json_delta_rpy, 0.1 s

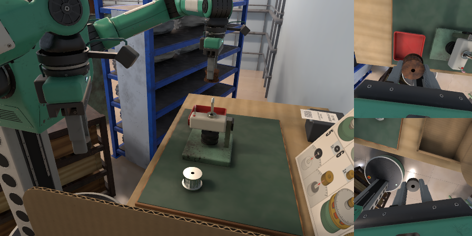R 441 -321 238, 0 1 -100, 47 -88 0, 28. L 571 212 206, 0 0 -100, 0 -100 0, 47. Camera 699 -624 476, -25 85 -47, 96 29 1

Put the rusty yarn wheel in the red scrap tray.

{"right": {"grip": 0.00}, "left": {"position": {"x": -1.2, "y": 4.3, "z": -20.6}, "grip": 0.34}}
